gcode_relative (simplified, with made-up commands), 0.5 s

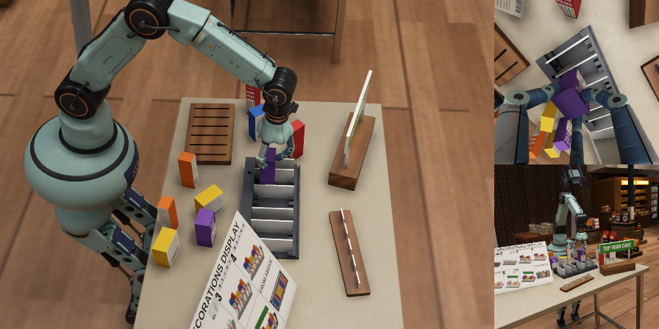R 495 -96 151, -7 1 -100, 50 -87 -4, 43, tips 0 -36 146, 14 8 145, -31 18 146. Base. Camera 537 -1206 1389, -7 65 -75, 100 7 -2

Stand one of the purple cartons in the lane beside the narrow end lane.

G91 G1 X0.1 Y0.2 Z-18.1 A0.4 B-0.4 C0.0 S27.7
